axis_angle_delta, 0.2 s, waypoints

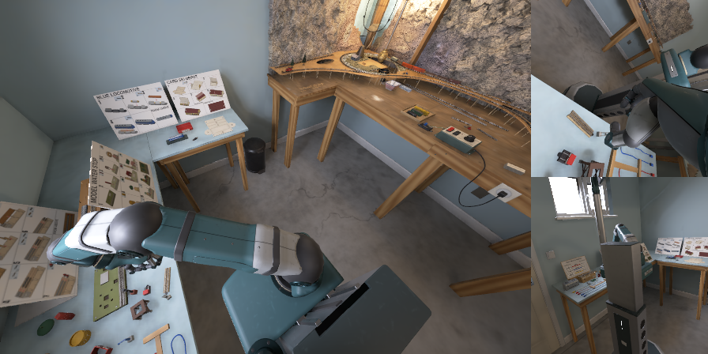R 352 405 148, -25 8 -96, -28 -96 0, 20, tips 17 23 107, 17 72 108, 6 43 74. Base. Camera 4 133 858, 53 -34 -78, -54 -84 0

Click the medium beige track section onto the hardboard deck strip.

position: 0.0 0.0 -2.8; rotation: -0.40 -0.59 -0.70 0.7; gripper: 2.0; thumb: 0.0 -0.1 0.0; index: 0.0 0.1 0.0; middle: 0.0 0.0 0.0
base: 0.0 0.0 0.0
